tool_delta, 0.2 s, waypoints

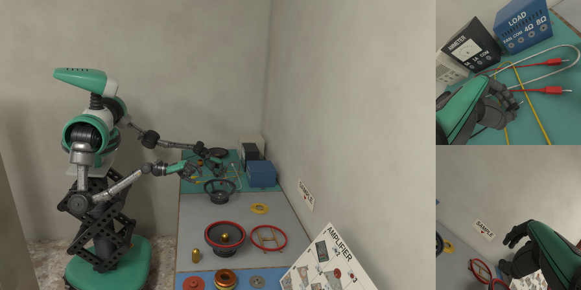R -83 649 1172, 77 63 -11, 64 -76 12, 29, tips 15 25 124, 23 68 125, 6 69 126, -10 40 66, -21 39 59. L 16 871 1616, 7 100 -3, -92 5 -39, 7, tips 15 -34 124, 25 -57 125, 6 -56 125, -10 -40 58, -21 -40 52. Base. Camera 886, 1 38 92, 100 -2 0

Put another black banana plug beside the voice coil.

R500500500500500500501t500500500i500500500m500500500l500500500 L499500501500500500493t503475489i497511495m499512494r500498498l500498499
